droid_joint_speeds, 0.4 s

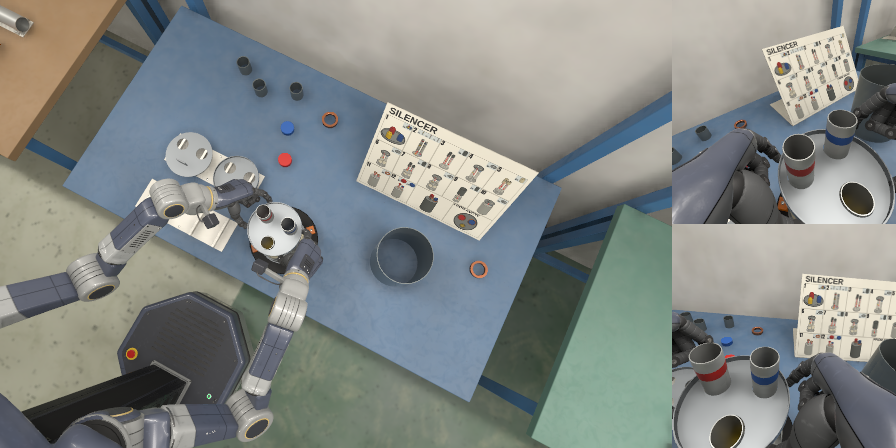R joints 60 45 -51 92 51 -73 29, 569 -296 210, 14 49 -86, 96 -28 0, 50, tips 10 3 124, 13 90 125, 6 45 64, -10 43 57, -22 42 52. L joints -32 54 6 58 11 -69 21, 601 -176 210, -13 -46 -88, -96 27 0, 50, tips 12 -3 125, 12 -91 125, 6 -45 63, -10 -43 57, -22 -42 51. Torso joints 588. Base. Camera 493 -451 1260, 16 8 -98, 46 -89 1

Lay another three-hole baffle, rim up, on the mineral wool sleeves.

[0.00, -0.04, -0.01, -0.01, -0.02, 0.03, -0.02, 0.63, 0.000, -0.016, 0.000, 0.000, 0.016, -0.002, 0.000, -0.003, 0.007, 0.000, -0.003, 0.007, 0.000, 0.000, 0.002, 0.00, -0.02, 0.00, -0.02, 0.01, 0.04, -0.02, 0.65, 0.002, -0.022, 0.000, 0.002, 0.023, 0.001, 0.000, 0.001, 0.004, 0.000, 0.002, 0.003, 0.001, 0.001, 0.004, 0.000, 0.000, 0.000, 0.000]
